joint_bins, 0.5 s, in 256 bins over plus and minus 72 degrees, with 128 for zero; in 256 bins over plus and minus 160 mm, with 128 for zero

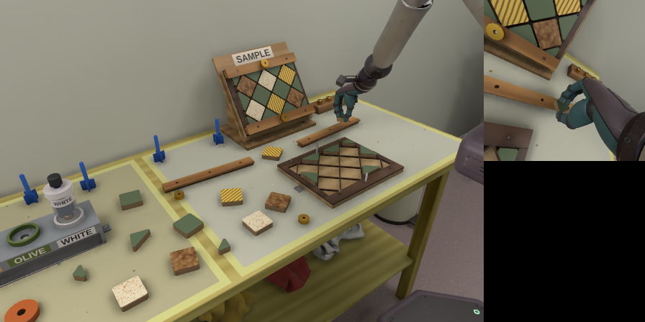R joints -23 50 -24 105 -30 -8 54, 599 24 64, 1 -1 -100, 98 -18 1, 18, tips 15 30 124, 23 63 125, 6 63 125, -10 41 57, -22 41 52. Torso joints 724. Base. Camera -203 880 610, 74 -41 -53, -51 -86 -4

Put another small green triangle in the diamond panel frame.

127 118 124 160 102 89 103 8 128 128 128 128 128 128 128 128 128 127 129 127 128 128 128 128 128 128 128
